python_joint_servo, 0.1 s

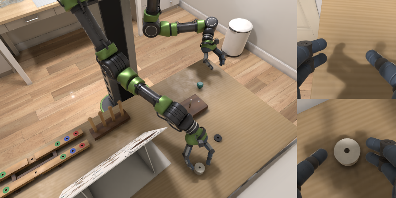R joints -14 28 60 20 -33 100, 789 -87 47, 65 -28 -71, -40 -91 -1, 54, tips 0 -36 146, 12 35 147, -12 35 147. L joints 55 -13 108 65 -108 22, 426 376 61, 82 -9 -57, -10 -99 0, 55, tips 0 37 145, 12 -36 146, -12 -36 146. Torso joints 607. Base. Camera 929 -399 874, -52 32 -80, 56 83 -4
right.servo_j([-0.241, 0.487, 1.048, 0.341, -0.568, 1.737])
right.gripper.move(0.054)
right.move_thumb(0.000, -0.036, 0.146)
right.move_index(0.012, 0.035, 0.147)
right.move_middle(-0.012, 0.035, 0.147)
left.servo_j([0.966, -0.227, 1.893, 1.126, -1.877, 0.376])
left.gripper.move(0.055)
left.move_thumb(0.000, 0.037, 0.145)
left.move_index(0.012, -0.036, 0.146)
left.move_middle(-0.012, -0.036, 0.146)
torso.move(0.607)
base.move(0.000, 0.000, 0.000)

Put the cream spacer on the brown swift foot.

right.servo_j([-0.233, 0.519, 0.944, 0.400, -0.501, 1.669])
right.gripper.move(0.049)
right.move_thumb(0.000, -0.032, 0.145)
right.move_index(0.012, 0.032, 0.146)
right.move_middle(-0.012, 0.032, 0.146)
left.move_index(0.012, -0.035, 0.147)
left.move_middle(-0.012, -0.035, 0.147)
